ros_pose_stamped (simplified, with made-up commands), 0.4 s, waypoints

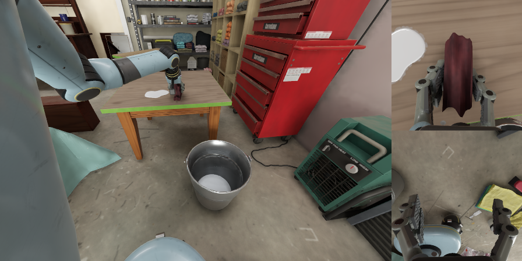R 623 -242 505, -4 0 -100, 0 -100 0, 104. L 579 647 497, 42 39 -82, 69 -72 0, 35. Head 46 39. Camera 153 61 786, 54 56 -63, 72 -69 0
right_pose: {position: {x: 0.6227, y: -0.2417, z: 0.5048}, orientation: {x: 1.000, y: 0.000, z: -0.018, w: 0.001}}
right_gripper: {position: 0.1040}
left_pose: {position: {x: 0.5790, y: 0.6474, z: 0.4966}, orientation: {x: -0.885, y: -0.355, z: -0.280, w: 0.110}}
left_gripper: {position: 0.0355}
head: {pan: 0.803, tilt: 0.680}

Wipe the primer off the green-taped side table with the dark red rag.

right_pose: {position: {x: 0.6232, y: -0.2410, z: 0.5052}, orientation: {x: 1.000, y: 0.000, z: -0.018, w: 0.002}}
left_pose: {position: {x: 0.5642, y: 0.6623, z: 0.4920}, orientation: {x: -0.888, y: -0.360, z: -0.266, w: 0.110}}
left_gripper: {position: 0.0268}
head: {pan: 0.801, tilt: 0.683}
